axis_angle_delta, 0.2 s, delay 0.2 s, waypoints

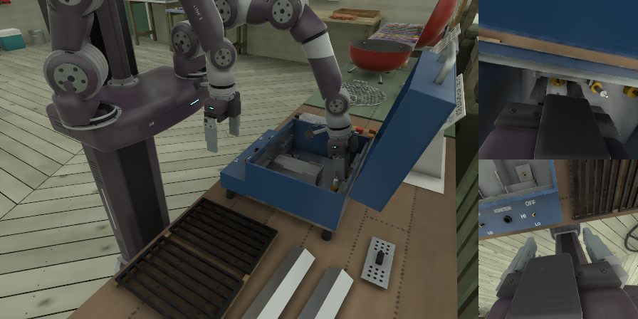R 286 23 207, 0 0 -100, 0 -100 0, 94. L 575 245 71, 26 1 -97, 0 -100 -1, 40. Base. Camera 676 -523 594, -44 70 -56, 85 53 0

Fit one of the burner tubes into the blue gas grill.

right position: 0.1 0.0 0.0; rotation: 0.60 -0.80 0.03 0.1
left position: -0.4 0.1 2.9; rotation: -0.88 0.45 0.18 0.7
base: 0.0 0.0 -0.1
